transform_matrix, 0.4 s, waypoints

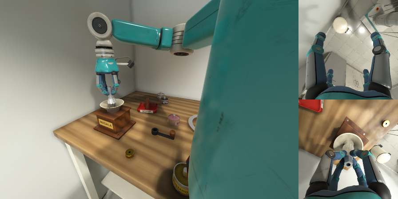R 456 -330 1030, 1 0 -100, 8 100 0, 14, tips 0 -13 122, 14 0 122, 0 14 123, -14 0 122. L 324 483 1190, 0 0 -100, 0 -100 0, 126, tips 0 73 123, 73 0 123, 0 -73 123, -73 0 123. Base. Head -59 22. Camera 124 -80 1155, 47 -79 -38, -86 -51 0
right matrix: -0.997 0.080 0.014 0.456 0.080 0.997 0.002 -0.330 -0.014 0.003 -1.000 1.030; gripper: 0.014; thumb: 0.000 -0.013 0.122; index: 0.014 0.000 0.122; middle: 0.000 0.014 0.123; ring: -0.014 0.000 0.122
left matrix: 1.000 0.000 -0.001 0.324 0.000 -1.000 0.000 0.483 -0.001 0.000 -1.000 1.190; gripper: 0.126; thumb: 0.000 0.073 0.123; index: 0.073 0.000 0.123; middle: 0.000 -0.073 0.123; ring: -0.073 0.000 0.123
base: 0.000 0.000 0.000
head: -1.031 0.392

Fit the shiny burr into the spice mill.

right matrix: -0.997 0.080 0.015 0.456 0.080 0.997 0.003 -0.330 -0.014 0.004 -1.000 1.020; gripper: 0.000; thumb: 0.000 0.007 0.108; index: -0.015 0.000 0.101; middle: 0.000 -0.015 0.101; ring: 0.015 0.000 0.102
left matrix: 1.000 0.000 0.000 0.324 0.000 -1.000 0.000 0.483 0.000 0.000 -1.000 1.190
base: 0.000 0.000 0.001
head: -1.029 0.393
